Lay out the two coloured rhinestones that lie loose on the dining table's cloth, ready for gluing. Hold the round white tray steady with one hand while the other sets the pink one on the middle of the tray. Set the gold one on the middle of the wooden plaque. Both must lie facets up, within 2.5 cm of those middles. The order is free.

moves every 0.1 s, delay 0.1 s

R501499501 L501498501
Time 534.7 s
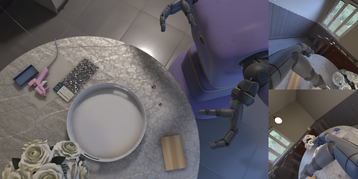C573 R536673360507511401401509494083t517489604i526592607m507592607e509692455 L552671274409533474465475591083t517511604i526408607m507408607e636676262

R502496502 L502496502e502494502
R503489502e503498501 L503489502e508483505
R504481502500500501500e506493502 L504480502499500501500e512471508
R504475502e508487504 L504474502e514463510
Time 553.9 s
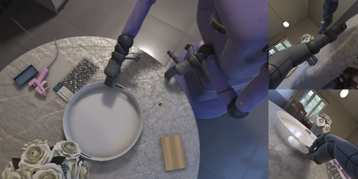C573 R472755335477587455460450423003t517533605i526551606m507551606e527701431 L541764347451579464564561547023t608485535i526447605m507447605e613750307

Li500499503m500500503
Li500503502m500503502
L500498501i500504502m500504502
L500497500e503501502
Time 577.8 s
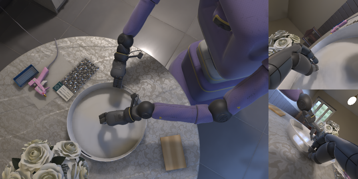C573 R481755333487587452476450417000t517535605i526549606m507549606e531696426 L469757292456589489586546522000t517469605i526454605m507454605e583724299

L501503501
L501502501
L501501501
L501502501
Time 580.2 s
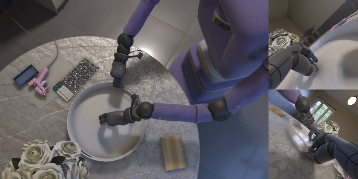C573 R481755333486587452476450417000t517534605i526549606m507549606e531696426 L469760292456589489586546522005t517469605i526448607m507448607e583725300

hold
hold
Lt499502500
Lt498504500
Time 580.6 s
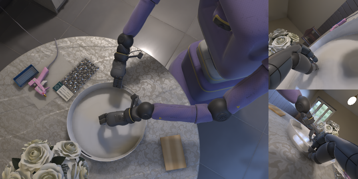C573 R481755333486587452476450417000t517534605i526549606m507549606e531696426 L469760292456589489586546522005t517468606i526448607m507448607e583725300

hold
Lt498504500
hold
Lt499502500
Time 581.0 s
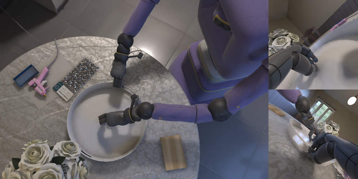C573 R481755333486587452476450417000t517534605i526549606m507549606e531696426 L469759292456589489586546522007t516470606i526448607m507448607e583725300

L501496501t500501500
L500494501t500499500
L499491501t501498500
L498491500
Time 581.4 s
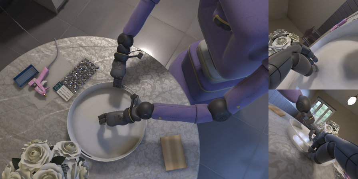C573 R481755333486587452476450417000t517534605i526549606m507549606e531696426 L469758292456589489586546522007t516470605i526448607m507448607e583724300

hold
hold
hold
Lt500508500i500504500m500504500
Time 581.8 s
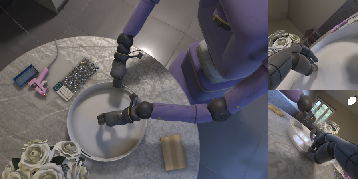C573 R481755333486587452476450417000t517534605i526549606m507549606e531696426 L468757292456589489586546522006t517469605i526448607m507448607e582724299

Lt500516500
Lt500515500i500504500m500504500
hold
hold
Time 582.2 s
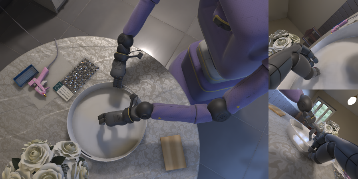C573 R481755333486587452476450417000t517534605i526549606m507549606e531696426 L468757292456589489586546522014t517481606i526451607m507451607e582724299

hold
hold
hold
hold
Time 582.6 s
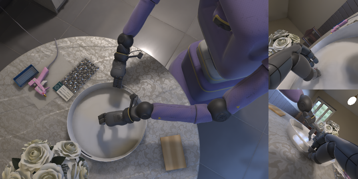C573 R481755333486587452476450417000t517534605i526549606m507549606e531696426 L468757292456589489586546522017t517485605i526452607m507452607e582724299

hold
hold
hold
hold
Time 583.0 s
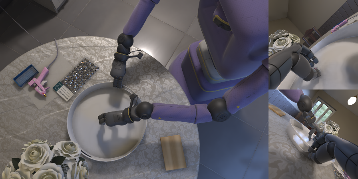C573 R481755333487587452476450417000t517534605i526549606m507549606e531696426 L468757292456589489586546522017t517485605i526452607m507452607e582724299

hold
Lt500499500i500506496m500506496
Lt500501500i500515492m500515492
Li500514491m500514491
Lt500501500i500511492m500512491
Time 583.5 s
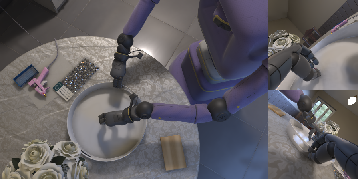C573 R481755333486587452476450417000t517534605i526549606m507549606e531696426 L468757292456589489586546522007t517485605i526462602m507462602e582724299

Li500506494m500507493
Li500504494m500505493
Li500503495m500504494
Li500502495m500503494
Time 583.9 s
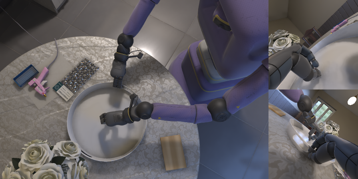C573 R481755333486587452476450417000t517534605i526549606m507549606e531696426 L468757292456589489586546522000t517485605i526471593m507471593e582724299

Lt500501500i500501495m500502494
Lt500501501i500501495m500502494
Lt501499501i500500496m500503494
Lt501497501i500500496m500503493
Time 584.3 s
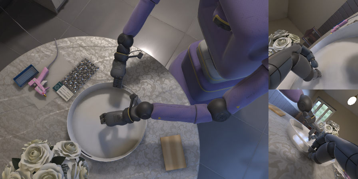C573 R481755333486587452476450417000t517534605i526549606m507549606e531696426 L468757292456589489586546522000t517487606i526473586m507473586e582724299

Rt501515494m500500501 Lt500499501i500500499m500502497
Lt500499499i500499501m500501500
Li500499503m500500502
Lt500500499
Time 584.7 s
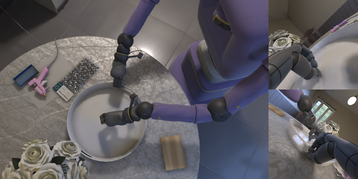C573 R481755333486587452476450417000t517534605i526549606m507549606e531696426 L468757292456589489586546522000t517485606i526474584m507474584e582724299

hold
Lt499503500
Lt497505499i500498502
Lt496508499m500501500
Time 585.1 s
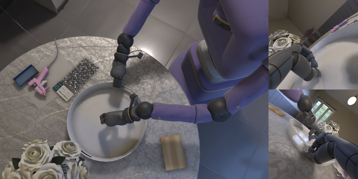C573 R481755333486587452476450417000t517534605i526549606m507549606e531696426 L468757292456589489586546522000t517486606i526474585m507474585e582724299

Lt498504499i500499501
Lt501500500m500501499
Lt502497500
hold
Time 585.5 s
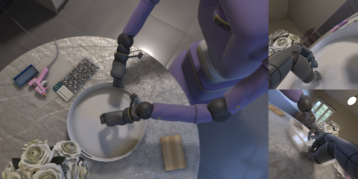C573 R481755333486587452476450417000t517534605i526549606m507549606e531696426 L468757292456589489586546522002t515490605i526473586m507473586e582724299

hold
hold
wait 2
Lt501491500
hold
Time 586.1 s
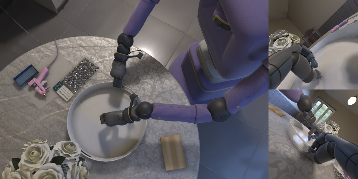C573 R481755333486587452476450417000t517534605i526549606m507549606e531696426 L468757292456589489586546522000t516488605i526473586m507473586e582724299

Lt501491500
Lt500489501
Lt500488500m500502499
Lt499488500i500498502
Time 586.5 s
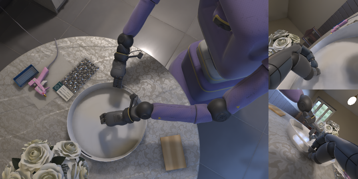C573 R481755333486587452476450417000t517534605i526549606m507549606e531696426 L468757292456589489586546522000t518480606i526473585m507473585e582724299

Lt498494500m500503497
Lt499499500i500499500m500504496
Lt499503499i500500499m500503497
Lt499507498i500501499m500502498
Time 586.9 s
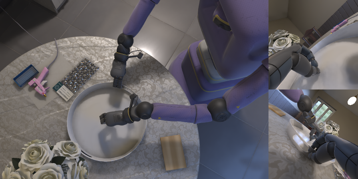C573 R481755333486587452476450417000t517534605i526549606m507549606e531696426 L468757292456589489586546522000t516478607i526472587m507472587e582724299

Lt499509498
Lt500509498
Lt501505499i500499501m500501499
L501499501t502498500
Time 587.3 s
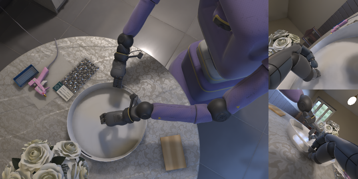C573 R481755333486587452476450417000t517534605i526549606m507549606e531696426 L468757292456589489586546522000t515486605i526474585m507474585e582724299

L501501501t503489501
Lm500501500
Lt501489501
Lt500488500
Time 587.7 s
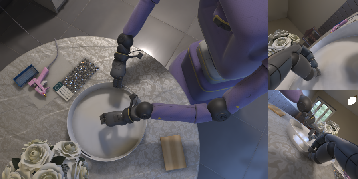C573 R481755333486587452476450417000t517534605i526549606m507549606e531696426 L468758292456589489586546522000t518482605i526474585m507474585e582724300

Lt499492500i500496506m500497505
Lt499494499i500495506m500496506
Lt500496499i500495507m500496507
Lt500497499i500495507m500496506
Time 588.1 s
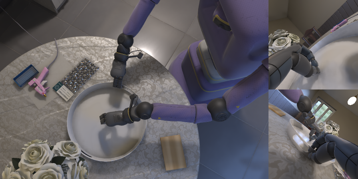C573 R481755333486587452476450417000t517534605i526549606m507549606e531696426 L468758292456589489586546522000t517477607i526471589m507471589e582724300

Li500495506m500497505
Lt500497498i500495505m500498504
Lt500497498m500500501
Li500499500m500503498
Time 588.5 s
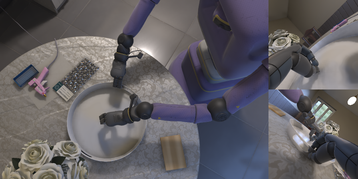C573 R481755333486587452476450417000t517534605i526549606m507549606e531696426 L468758292456589489586546522000t517475606i526467596m507467596e582724300

Li500501497m500504495
Lt500499500i500502497m500503496
Lt500500501
hold
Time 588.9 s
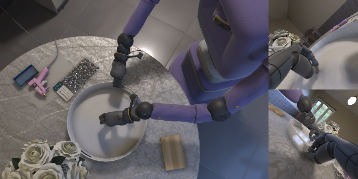C573 R481755333486587452476450417000t517534605i526549606m507549606e531696426 L468758292456589489586546522000t517475605i526467594m507467594e582724300

hold
Lm500501499
hold
hold
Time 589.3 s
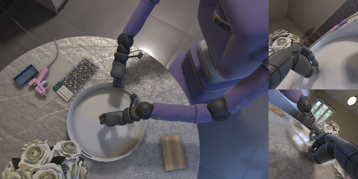C573 R481755333486587452476450417000t517534605i526549606m507549606e531696426 L468758292456589489586546522000t517476606i526468593m507468593e582724300

L502498501499500502500
L502499501499500504500
L502500501499500506500
L503500502498500507500
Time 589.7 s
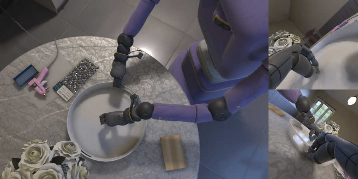C573 R481755333486587452476450417000t517534605i526549606m507549606e531696426 L468758292452587488584549522000t517476606i526468593m507468593e583725300

L503499502498500507500
L503499501498500507500
L502499501499500507500
L502500502499500506500
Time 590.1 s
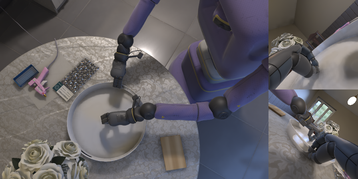C573 R481755333486587452476450417000t517534605i526549606m507549606e531696426 L469758292443581486579558520000t517476606i526468593m507468593e586729303

L502499501
Lt500498500
Lt500498499
Lt500497499
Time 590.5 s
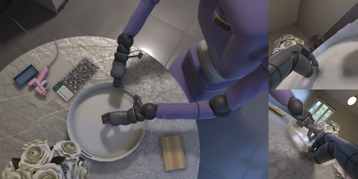C573 R481755333486587452476450417000t517534605i526549606m507549606e531696426 L469758292440579485576562519000t517475606i526468593m507468593e587731305

Lt500499500
L501497501
hold
Lt500499500
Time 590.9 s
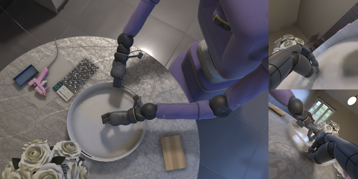C573 R481755333487587452476450417000t517534605i526549606m507549606e531696426 L469758292440579485576561520000t517475606i526468593m507468593e587731305

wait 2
Li500502498m500502498
Lt500499500
Li500502498m500502498
Li500502498m500502498
hold
Li500502498m500502498
hold
Lm500502498
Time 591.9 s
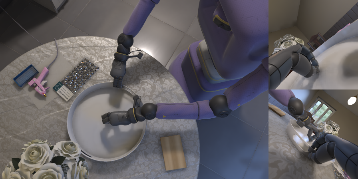C573 R481755333486587452476450417000t517534605i526549606m507549606e531696426 L469758292440579485576562520000t517476606i526469592m507469592e587731305

Lt500498499
Lt500497499
hold
Lt500498500m500502498
Li500502498
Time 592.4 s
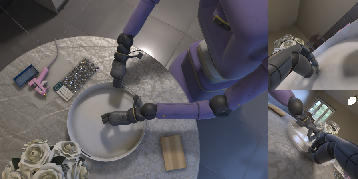C573 R481755333487587452476450417000t517534605i526549606m507549606e531696426 L469758292440579485576561520000t517476606i526469591m507469591e587731305

Lt500499500
Lt500498500m500502498
Lt500497500i500502498
Lm500502498
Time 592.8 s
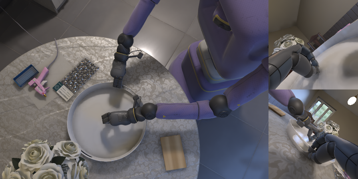C573 R481755333486587452476450417000t517534605i526549606m507549606e531696426 L469758292440579485576562520000t517476606i526470591m507470591e587731305

L501498500
hold
Lt500496499
hold
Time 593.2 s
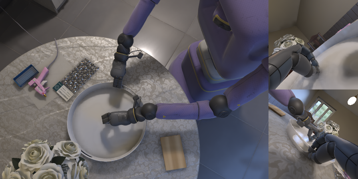C573 R481755333487587452476450417000t517534605i526549606m507549606e531696426 L469758292440579485576561520000t517476606i526470591m507470591e587731305

Lt500497499
Lt500498500i500502498
Lm500502498
Lt500498500i500502498
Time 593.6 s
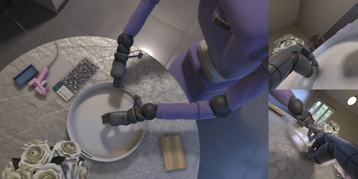C573 R481755333487587452476450417000t517534605i526549606m507549606e531696426 L469758292440579485576561520000t517476606i526470591m507470591e587731305

Lt500498499
hold
L500498501m500502498
L498498501500500498500i500502498m500502498
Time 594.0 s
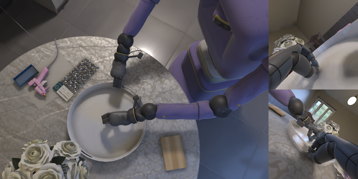C573 R481755333487587452476450417000t517534605i526549606m507549606e531696426 L469758292440579485576561520000t516477606i526470590m507470590e587731305

L495497500501500496500t500497500i500502498m500502498
L493497499501500495500
L493497499501500494500t500497500m500502498
L496498499501500494500t500498500
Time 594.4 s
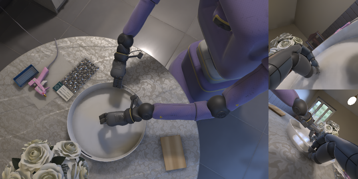C573 R481755333486587452476450417000t517534605i526549606m507549606e531696426 L466758291445583486580556520000t516477606i526471590m507471590e584728304

L498498499501500495500
L499499500501500496500
L501499501501500496500t500497499
L503500502501500495500
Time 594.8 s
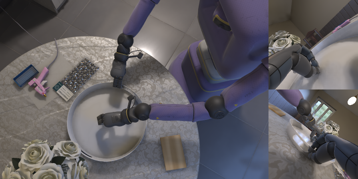C573 R481755333486587452476450417000t517534605i526549606m507549606e531696426 L465758291451586488583551521000t516478607i526471590m507471590e580723302

L504499502501500495500t500496499
L505499502501500496500t500495499m500502497
L505499502501500496500t501495499
L505499502501500495500
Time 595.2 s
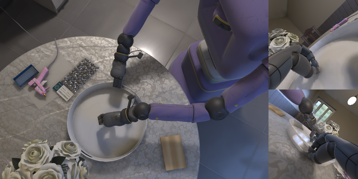C573 R481755333487587452476450417000t517534605i526549606m507549606e531696426 L466759291458590489587544523000t516476606i526471590m507471590e580722300

L505499502501500495500t500497500i500502498
L505499502501500496500
L505499502501500496500
L504499501501500497500
